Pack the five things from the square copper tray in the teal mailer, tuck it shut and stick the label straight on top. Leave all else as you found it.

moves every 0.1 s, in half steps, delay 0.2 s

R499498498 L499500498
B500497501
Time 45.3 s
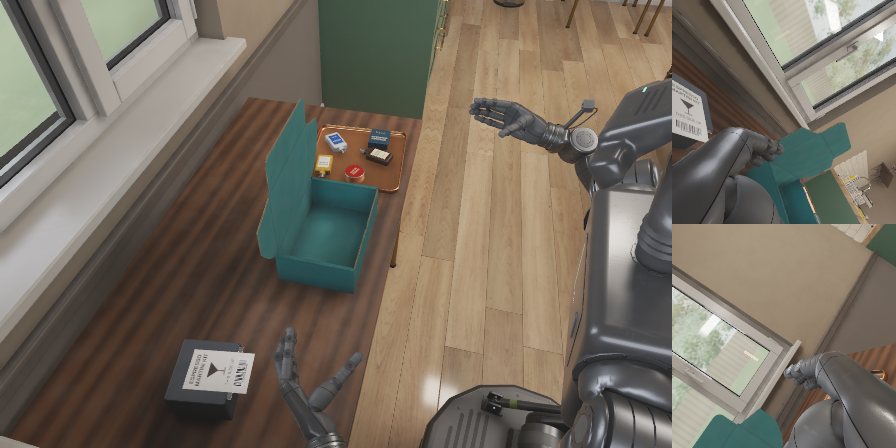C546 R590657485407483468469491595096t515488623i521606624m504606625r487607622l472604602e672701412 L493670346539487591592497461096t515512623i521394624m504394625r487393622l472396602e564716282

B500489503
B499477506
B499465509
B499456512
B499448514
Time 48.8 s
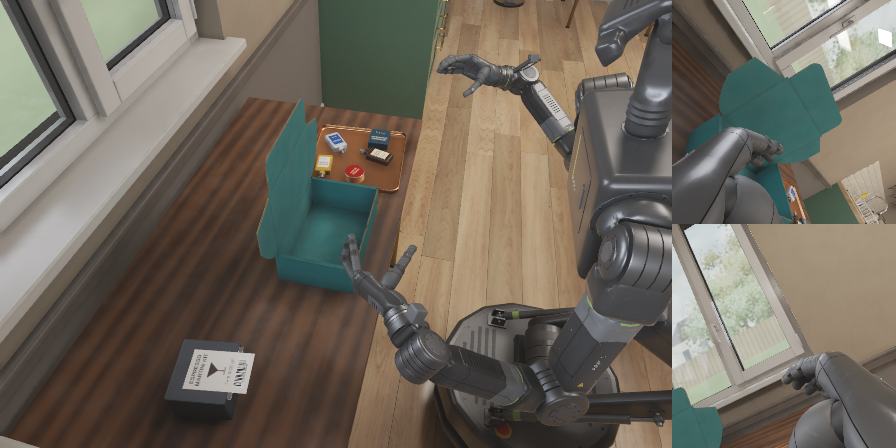C546 R581668543424518438439446558087t515496625i521598625m504599625r488599622l472599605e670707502 L521670399525487596597497474096t515512623i521394624m504394625r487393622l472396602e600716346

R465516483539486498500
R465516483539486498500
R465516483539488498500
R465516483539488498500
R465518483539488498500e485486529
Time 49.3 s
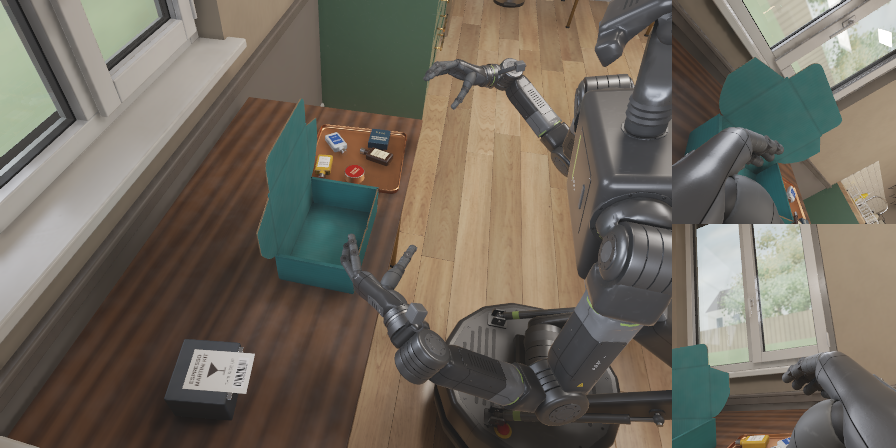C546 R573673539431540439433431530089t515495624i521599625m504599625r488599622l472599605e664705509 L521670399525487596597497474096t515512623i521394624m504394625r487393622l472396602e600716346

R466516482538488499500
R466518482538488499500
R465516480538486499500
R465518480539486498500
R465516480539488498500
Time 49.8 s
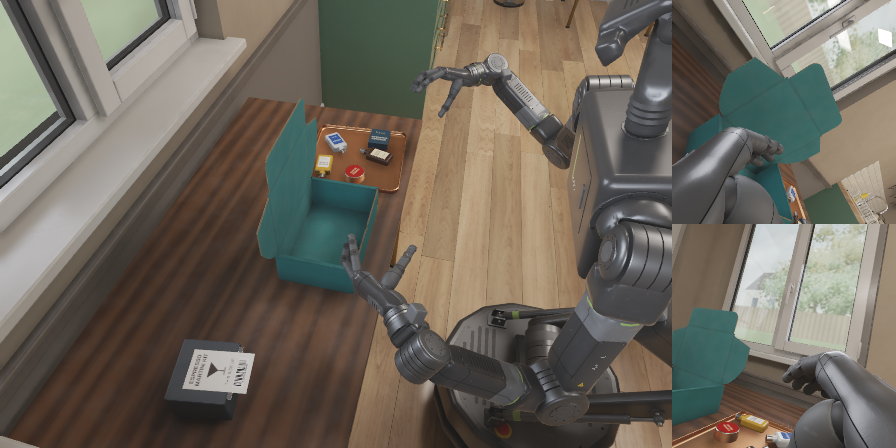C546 R564679535438560449431428498089t515495624i521599625m504599625r488599622l472599605e659702516 L521670399525487596597497474096t515512623i521394624m504394625r487393622l472396602e600716346

R465516480539488498500
R465516480539488498500
R465518480539488498500
R467518479538486499500
R467518479538486499500
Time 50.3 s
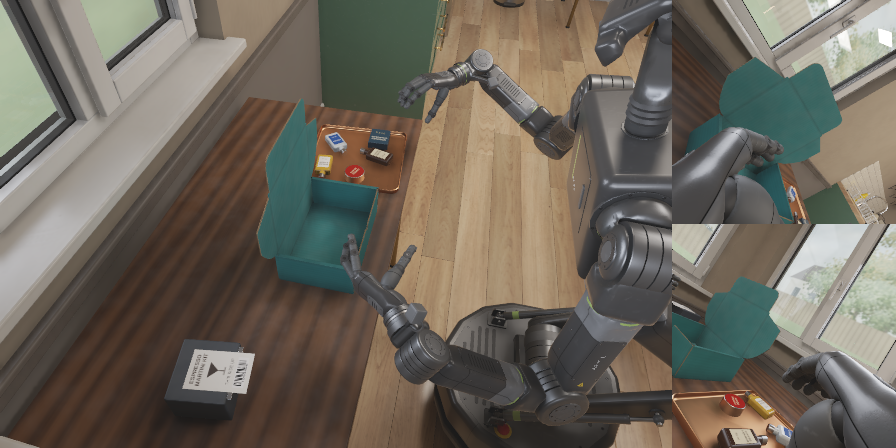C546 R556685531445576466432435466089t515495624i521599625m504599625r488599622l472599605e654698522 L520670399525487596597497474096t515512623i521394624m504394625r487393622l472396602e600716346

R466518477539486498500
R464518478539488498500
R467520479538488499500
R467520479538488499500
R467520479539486501500
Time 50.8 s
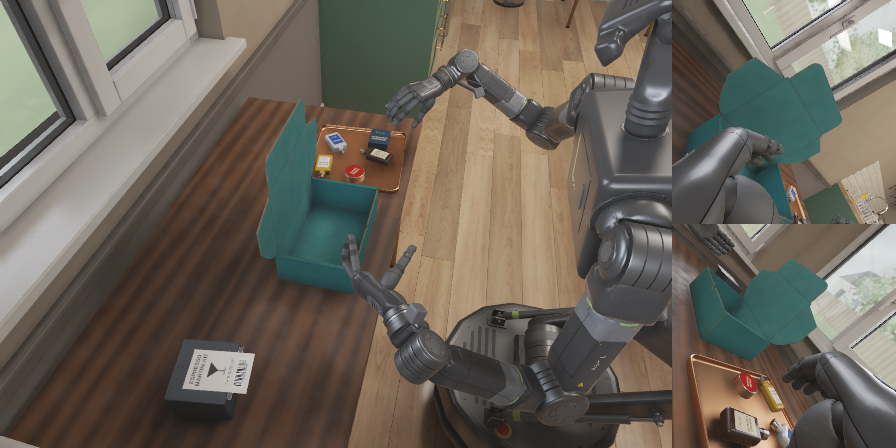C546 R547690527449585487436453439089t515495624i521599625m504599625r488599622l472599605e649695527 L520670399525487596597497474096t515512623i521394624m504394625r487393622l472396602e600716346

R467518479540486500500
R467520479538488499500
R468520478538488499500
R468520478538486499500
R471516481535488499500
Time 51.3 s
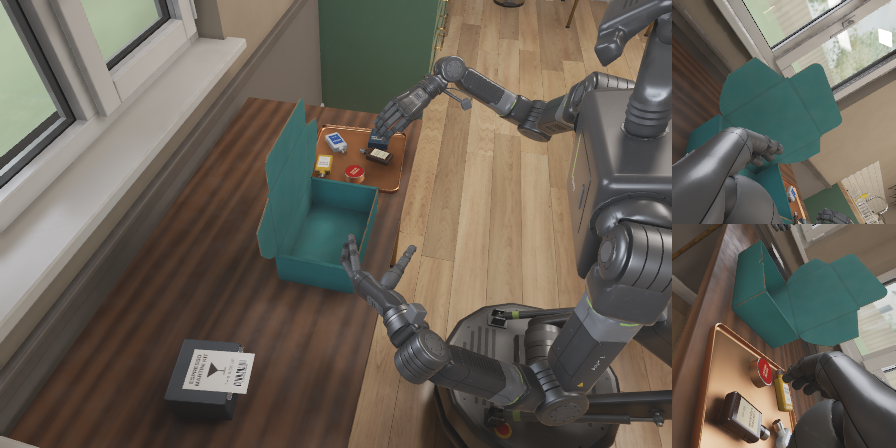C546 R538696523450586510444477420089t515495624i521599625m504599625r488599622l472599605e642691530 L520670399525487596597497474096t515512623i521394624m504394625r487393622l472396602e600716346

R475514483531490499500
R486508490517494501500
hold
hold
R502498499500500500500
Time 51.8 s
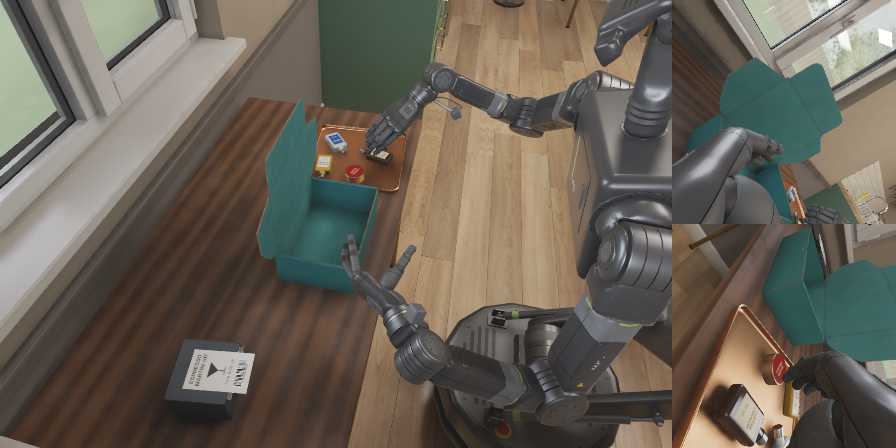C546 R533699521449583524450495414089t515495624i521599625m504599625r488599622l472599605e637690531 L520670399525487596597497474096t515512623i521394624m504394625r487393622l472396602e600716346

hold
R497512499t500505500i500493500m500494500r500495500l501497501
R489534502500502500500t500511500i500488500m500489500r500489500l501493503
R485550503t500511500i500487500m500488500r500488500l500493503
R488550503500502500500t500510500i500487500m500488500r500488500l500492503
R494540502t500511500i500487500m500488500r500488500l500489501
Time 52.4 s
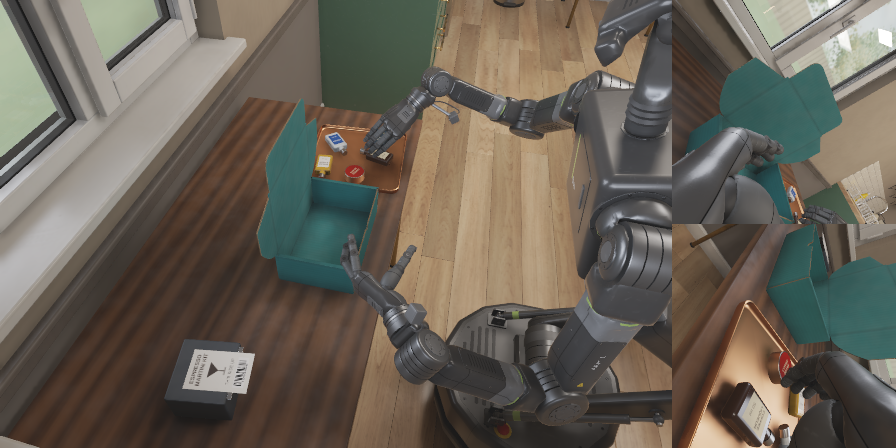C546 R531705521450583525449495414068t515505625i521587625m504589625r488589622l472593608e637692530 L520670399525487596597497474096t515512623i521394624m504394625r487393622l472396602e600716346

R498528501t500510500i500488500m500488500r500488500l500487501
R499514498t500510500i500490500m500488500r500488500l500489500
R499504498t500509500i500495500m500495500r500495500l500490500
Rt500499500i500499500r500495500l500496500
R500500500t501504499i500498499r500495500l500494500
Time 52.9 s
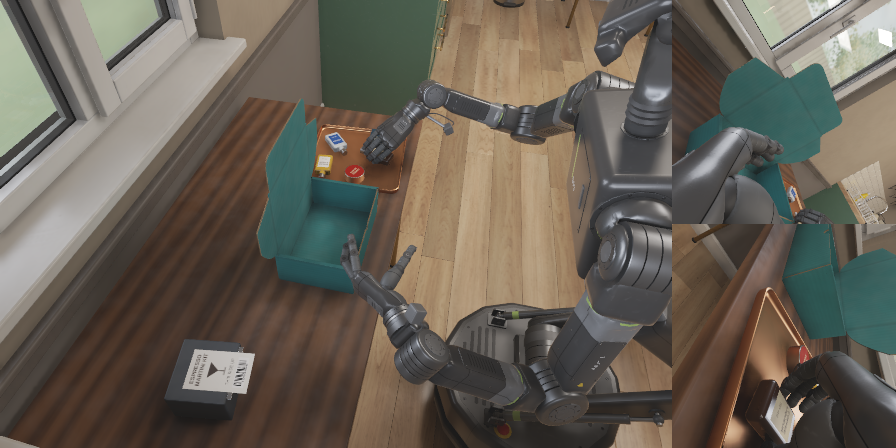C546 R530712522450583525449495414041t515516625i521572626m504573626r488572622l472575610e637694528 L520670399525487596597497474096t515512623i521394624m504394625r487393622l472396602e600716346

R500496500t501510498i500495499m500497499r500496500
R502490499t502515498i500493499
R501470497t501513498m500496499
R498446494t501514497i500490498m500494498r500497500l500497500
R497428488i500489498m500493499
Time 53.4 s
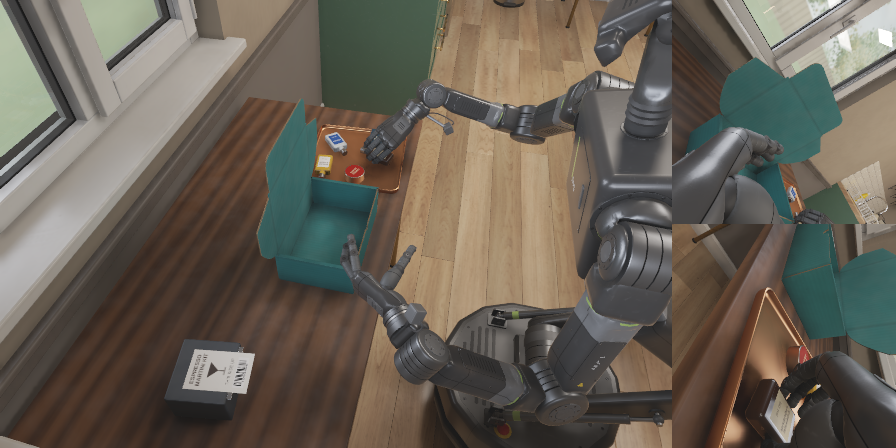C546 R530710522450583525449495414040t516518624i521572626m504573626r488568622l472569610e637693529 L520670399525487596597497474096t515512623i521394624m504394625r487393622l472396602e600716346

R495422477t500514498e471486510
R495436477i499490498
R497466485
hold
hold
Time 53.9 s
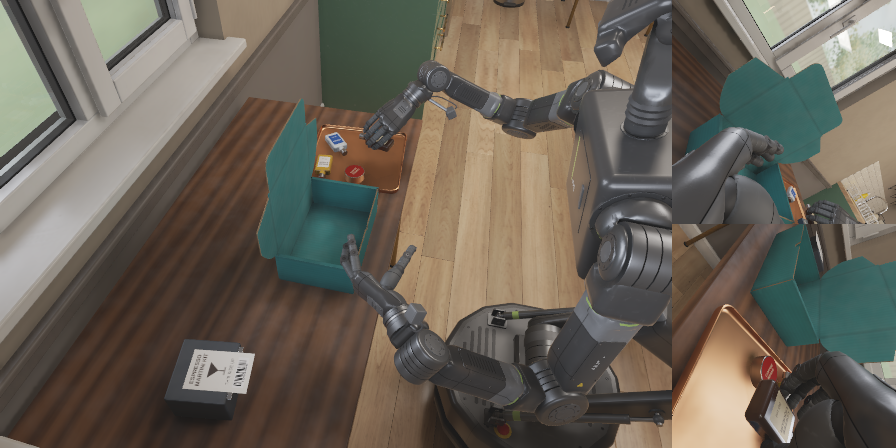C546 R529696518450583525449495414039t515517624i521571625m504572626r488565622l472567610e631690531 L520670399525487596597497474096t515512623i521394624m504394625r487393622l472396602e600716346

hold
hold
hold
R503496498
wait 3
R486490471
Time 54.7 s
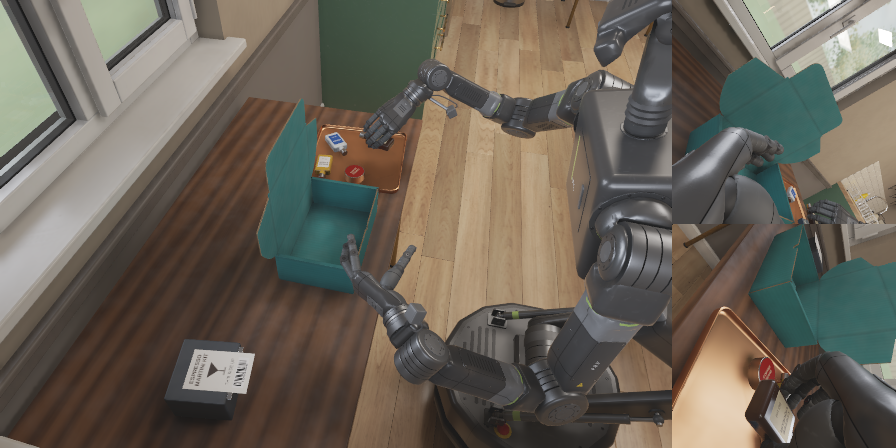C546 R529696518450583525449495414039t515517624i521571625m504571626r488565622l472567610e631690531 L520670399525487596597497474096t515512623i521394624m504394625r487393622l472396602e600716346

R470482440500498500500
R454476413500494500500
R448474403501492502500
R446474397501490502500
R449474397500488500500e414502454
